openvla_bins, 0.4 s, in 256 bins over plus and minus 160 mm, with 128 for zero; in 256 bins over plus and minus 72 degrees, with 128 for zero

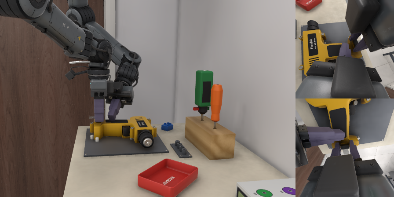R -157 57 896, -2 98 19, 19 19 -96, 31. L -118 55 913, -18 70 -69, -98 -5 20, 0. Base. Camera 297, 2 -98 -19

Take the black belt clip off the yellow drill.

127 126 128 128 128 128 1 128 128 128 128 128 128 1 128 128 128
